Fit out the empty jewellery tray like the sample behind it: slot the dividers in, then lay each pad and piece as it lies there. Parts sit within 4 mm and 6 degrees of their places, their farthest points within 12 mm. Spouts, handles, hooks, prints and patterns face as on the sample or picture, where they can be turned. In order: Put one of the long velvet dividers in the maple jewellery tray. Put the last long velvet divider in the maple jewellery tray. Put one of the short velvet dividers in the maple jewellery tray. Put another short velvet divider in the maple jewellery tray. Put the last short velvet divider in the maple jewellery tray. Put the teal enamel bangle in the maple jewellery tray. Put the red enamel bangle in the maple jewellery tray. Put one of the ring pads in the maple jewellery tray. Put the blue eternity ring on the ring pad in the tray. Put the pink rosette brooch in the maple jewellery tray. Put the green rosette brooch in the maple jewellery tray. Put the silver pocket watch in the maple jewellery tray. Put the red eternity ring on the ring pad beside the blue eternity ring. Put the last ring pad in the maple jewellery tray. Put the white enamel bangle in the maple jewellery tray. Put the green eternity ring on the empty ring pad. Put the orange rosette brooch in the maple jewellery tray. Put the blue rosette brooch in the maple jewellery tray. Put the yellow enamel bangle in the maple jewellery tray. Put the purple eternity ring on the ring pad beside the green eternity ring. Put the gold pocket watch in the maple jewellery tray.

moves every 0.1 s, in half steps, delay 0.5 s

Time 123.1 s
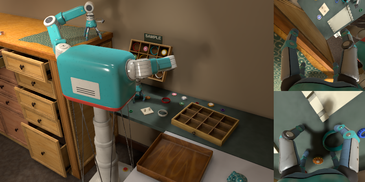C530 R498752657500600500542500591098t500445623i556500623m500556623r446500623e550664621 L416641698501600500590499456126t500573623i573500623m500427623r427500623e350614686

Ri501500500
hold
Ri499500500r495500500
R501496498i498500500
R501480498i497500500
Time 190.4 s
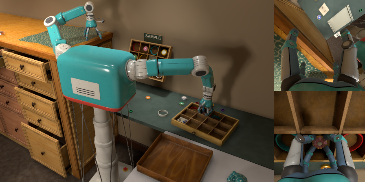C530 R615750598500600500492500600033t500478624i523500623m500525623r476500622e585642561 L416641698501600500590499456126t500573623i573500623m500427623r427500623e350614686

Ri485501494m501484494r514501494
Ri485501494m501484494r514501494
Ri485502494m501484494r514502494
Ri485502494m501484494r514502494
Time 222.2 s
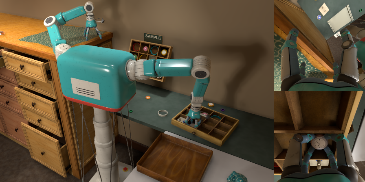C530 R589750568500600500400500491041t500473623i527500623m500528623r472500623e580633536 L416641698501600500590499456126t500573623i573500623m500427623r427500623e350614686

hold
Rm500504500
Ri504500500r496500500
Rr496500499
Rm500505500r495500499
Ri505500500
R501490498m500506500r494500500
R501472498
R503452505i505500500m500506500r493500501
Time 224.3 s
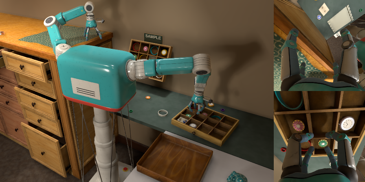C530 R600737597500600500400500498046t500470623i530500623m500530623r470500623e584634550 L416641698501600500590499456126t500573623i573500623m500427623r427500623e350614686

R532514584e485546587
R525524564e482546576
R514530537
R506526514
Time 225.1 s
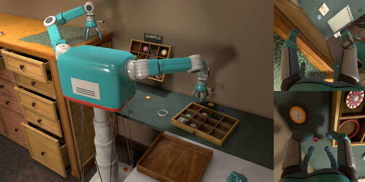C530 R614742635499600500400499499046t500470623i530500623m500530623r470500623e581651583 L417641699501600500590499456126t500573623i573500623m500427623r427500623e350614686

hold
hold
R498498499
hold
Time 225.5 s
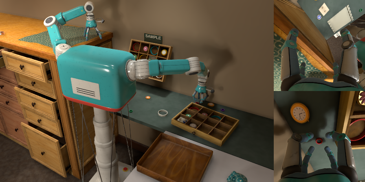C530 R615745636500600500400500500046t500470623i530500623m500530623r470500623e580653585 L416641698501600500590499456126t500573623i573500623m500427623r427500623e350614686

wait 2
R501516498t500497499i502500500m500502500r497500500
R501536498
R501538498t500497500
R501530498
R499516498
hold
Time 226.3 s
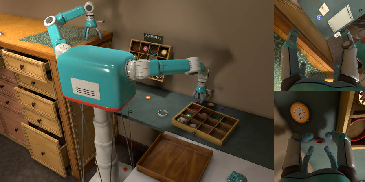C530 R615745636500600500400500500046t500470623i530500623m500530623r470500623e580654585 L416641698501600500590499456126t500573623i573500623m500427623r427500623e350614686

hold
Rt500501500
Rt500504500i496500500m500497500r504500500
Rt500505500m500496500r505500500
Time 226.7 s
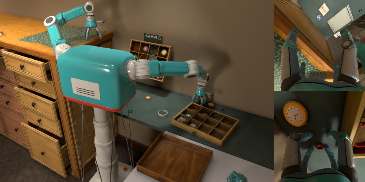C530 R615753636500600500400500500052t500467623i532500623m500532623r468500623e578660587 L417641698501600500590499456126t500573623i573500623m500427623r427500623e350614686

Rt500505500i496500500
Rt500505500i496500500m500496500r505500500
Rt500505500i496500500m500496500r504500500
Ri496500500m500496500
Rt500503499i496500499m500496499r504500499
Rt500503498i495500498m500495498r506500498
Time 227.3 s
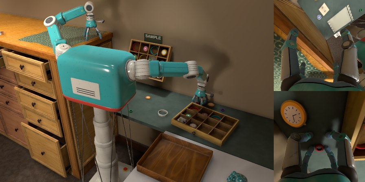C530 R615753636500600500400500500047t500470623i530500623m500530623r470500623e578660587 L416641698501600500590499456126t500573623i573500623m500427623r427500623e350614686

Rt500504498i494500498m500493498r508500497
Rr508500498
Rt500502500
hold
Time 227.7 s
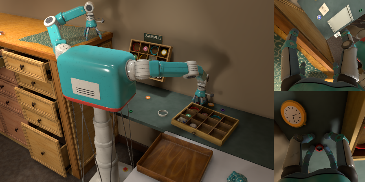C530 R615753636500600500400500500037t500476623i525500623m500526623r474500623e578660587 L416641698501600500590499456126t500573623i573500623m500427623r427500623e350614686

Rt500496502i505500502m500499500r500500501
Rm500498500
hold
Rm500497500r501500500
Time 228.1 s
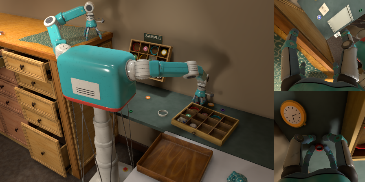C530 R615753636500600500400500500033t500479621i520500621m500525623r475500623e578660587 L417641698501600500590499456126t500573623i573500623m500427623r427500623e350614686

Rm500496500
R500494500
R501480498m500495499r502500499
R499462498
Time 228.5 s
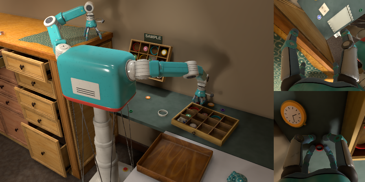C530 R615753636500600500400500500036t500477623i523500622m500527623r475500624e578660587 L416641698501600500590499456126t500573623i573500623m500427623r427500623e350614686

R493442490e516446480
R486432477m500496499r504500499
R469442456
R451462432m500495498r505500498
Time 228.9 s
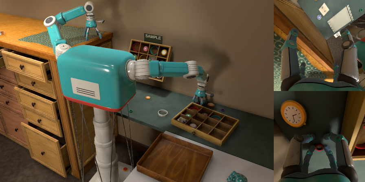C530 R615752636500600500400500500036t500476623i524500623m500526624r474500624e579659586 L417641698501600500590499456126t500573623i573500623m500427623r427500623e350614686

R442480419
R440492418
R438496420r506500498e501464434
R439496418499498502500r506500499
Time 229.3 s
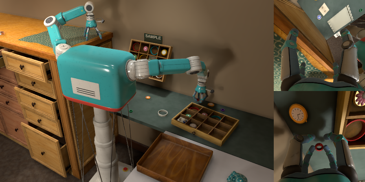C530 R613741633500600500400500500036t500476623i524500623m500525624r474500624e583646578 L416641699501600500590499456126t500573623i573500623m500427623r427500623e350614686

R439496418499496502500
R441498416499494502500
R440500418500494500500r507500498
R440500420500494500500
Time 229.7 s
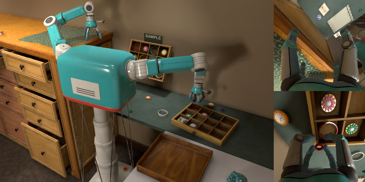C530 R600737616501600500400501500035t500476623i524500623m500524623r474500623e584636561 L416641698501600500590499456126t500573623i573500623m500427623r427500623e350614686

R445500426499494502500m500495498r507500498
R452504434499496502500r507500498
R466510451500498500500
R478512469500498500500r507500497
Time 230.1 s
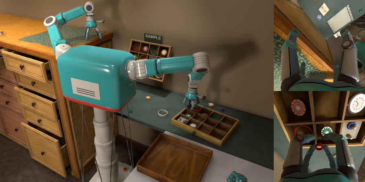C530 R587737598500600500400500496035t500476623i524500623m500525623r474500624e582631546 L416641698501600500590499456126t500573623i573500623m500427623r427500623e350615686

R489508486m500494498
R497502497r507500497
R500500500r507500498
Rm500493498
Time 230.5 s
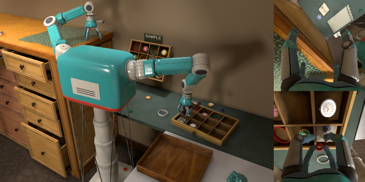C530 R576738583500600500400500493036t500476623i524500623m500525623r475500624e580629536 L416641698501600500590499456126t500573623i573500623m500427623r427500623e350615686

hold
hold
hold
R498500499m500492498
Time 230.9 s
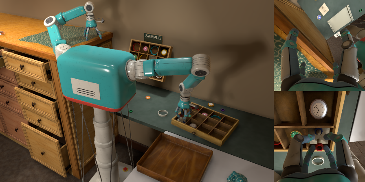C530 R574740580500600500400500492036t500476623i524500623m500525623r476500623e580630536 L416641698501600500590499456126t500573623i573500623m500427623r427500623e350615686

R498504501
R497508503
R497508503m500492497
R498508499500498500500r508500497
R499508498
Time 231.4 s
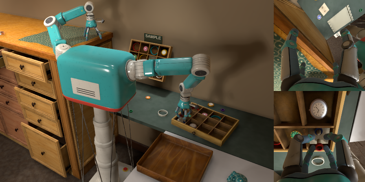C530 R574740580500600500400500492036t500476623i524500623m500525623r475500623e580630536 L416641698501600500590499456126t500573623i573500623m500427623r427500623e350615686

R498510499
R500510500
R500508500
R499508498m500492497
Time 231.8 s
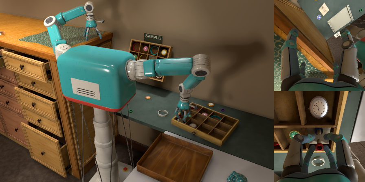C530 R574742581500600500400500492035t500476623i524500623m500525623r475500623e581631538 L416641698501600500590499456126t500573623i573500623m500427623r427500623e350615686

R499510498r509500497
R501510498
R500508500e504502514
R500508500
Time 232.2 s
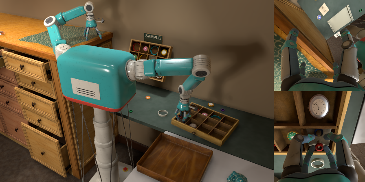C530 R574745581500600500400500491035t500476623i524500623m500525623r475500623e581633540 L416641698501600500590499456126t500573623i573500623m500427623r427500623e350615686

R501498498
hold
R499496498
R498498499
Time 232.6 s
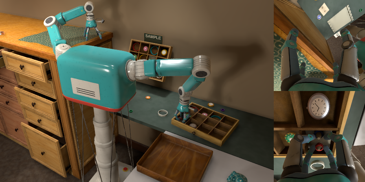C530 R574747581500600500400500491035t500476623i524500623m500525623r475500623e582634542 L416641698501600500590499456126t500573623i573500623m500427623r427500623e350614686

Rm500491497
hold
Rt500498500i502500500m500494497r507500497
Rt500494500i506500501m500498498r503500498
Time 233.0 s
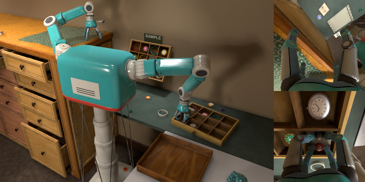C530 R574748581500600500400500491036t500476623i525500623m500525623r475500623e582634542 L416641698501600500590499456126t500573623i573500623m500427623r427500623e350614686

Rt500493500i506500501m500499498r502500498
Rt500496500i504500500m500499498r501500498
Rt500499500m500500499
R500496500t500501500r500500499
Rm500501500
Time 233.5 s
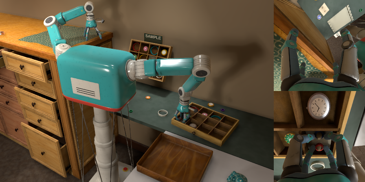C530 R574748581500600500400500491038t500473623i526500623m500525623r475500623e582634542 L416641698501600500590499456126t500573623i573500623m500427623r427500623e350614686

Rr499500500
Rm500501501r499500501
R501496498r498500501
Rm500501501r498500501
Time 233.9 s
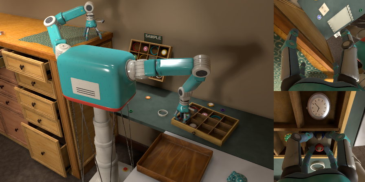C530 R574748581500600500400500491044t500470623i530500623m500527622r474500622e582634542 L416641698501600500590499456126t500573623i573500623m500427623r427500623e350614686

Rm500501501r498500501
R500498500
Rm500501500
hold
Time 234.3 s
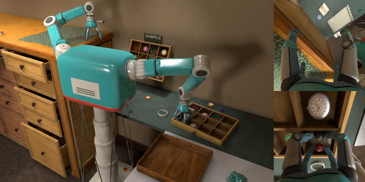C530 R574747581500600500400500491044t500470623i530500623m500528622r473500622e582634542 L416641698501600500590499456126t500573623i573500623m500427623r427500623e350614686

R498492499
R498474499
R496454505
R493438523
R485436546
R476450570
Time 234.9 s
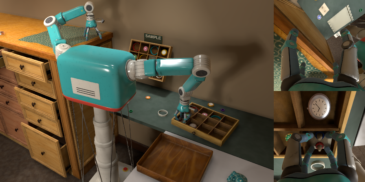C530 R574747581500600500400500491046t500470623i530500623m500529623r471500623e582633541 L417641698501600500590499456126t500573623i573500623m500427623r427500623e350614686

R464470587
R454486593
R447496589
R438498584
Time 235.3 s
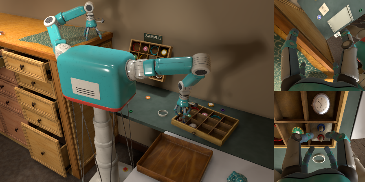C530 R573737585500600500400500491046t500470623i530500623m500530623r471500623e580630538 L416641698501600500590499456126t500573623i573500623m500427623r427500623e350614686

R432498578
R425496572
R421496563501500498500e489516595
R425498551
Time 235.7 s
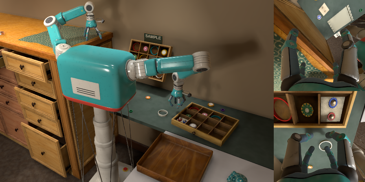C530 R563732606500600500400500491046t500470623i530500623m500530623r471500623e584632554 L417641698501600500590499456126t500573623i573500623m500427623r427500623e350614686

R434498539500500500500
R450498527
R468498516
R484498506
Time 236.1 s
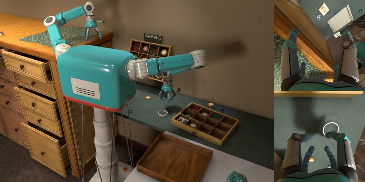C530 R547732622500600500400500492046t500470623i530500623m500530623r471500623e583637575 L417641698501600500590499456126t500573623i573500623m500427623r427500623e350614686

hold
hold
hold
B499500505
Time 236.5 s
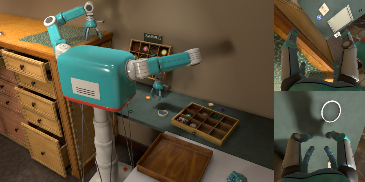C530 R536732629500600500400500492046t500470623i530500623m500530623r471500623e580640587 L416641698501600500590499456126t500573623i573500623m500427623r427500623e350614686

B497500516
B494500531
L495496494 B491501543
L495496494 B489502553
R499498502 B487503564
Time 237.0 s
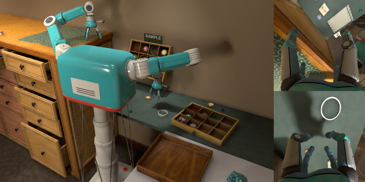C530 R535732629500600500400500492046t500470623i530500623m500530623r471500623e580640588 L416641698501600500590499456126t500573623i573500623m500427623r427500623e350614686

R499498504 B486504574
L498498499 B485506582
B485508586
B485509590
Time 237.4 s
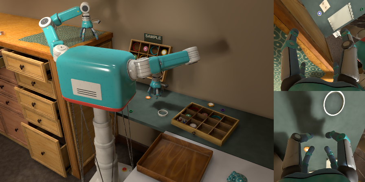C530 R531732634500600500401500484046t500470623i530500623m500530623r471500623e579640595 L408641694501600500593499463126t500573623i573500623m500427623r427500623e342614676

L498498499 B486511591
B488513588
L500498500 B491515580
B494516568
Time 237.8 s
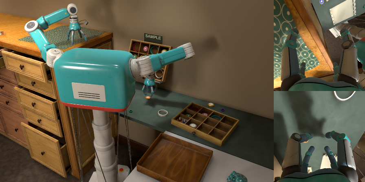C530 R518732644500600500406500466046t500470623i530500623m500530623r471500623e572640617 L386641678501600500598499481126t500573623i573500623m500427623r427500623e323614645

B496517552
L501498502 B499519532
R502498499
L501498502
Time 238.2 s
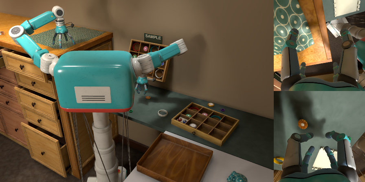C530 R505731651500600500414500448046t500470623i530500623m500530623r471500623e562640636 L367640659501600500600499500126t500573623i573500623m500427623r427500623e313614616

L502498501
hold
L501496496
R501498498
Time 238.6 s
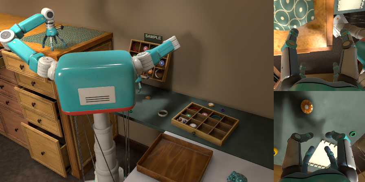C530 R495732657500600500421500438046t500470623i530500623m500530623r471500623e555640647 L358640649501600500599499512126t500573623i573500623m500427623r427500623e309614602

hold
hold
hold
hold
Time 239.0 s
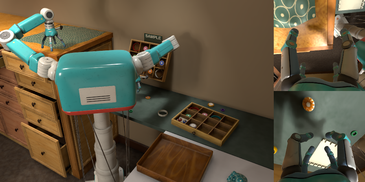C530 R495732657500600500421500438046t500470623i530500623m500530623r471500623e555640647 L358641649501600500599499513126t500573623i573500623m500427623r427500623e309614603

B500500504
B500500518
B501500535
L497498495 B501501545
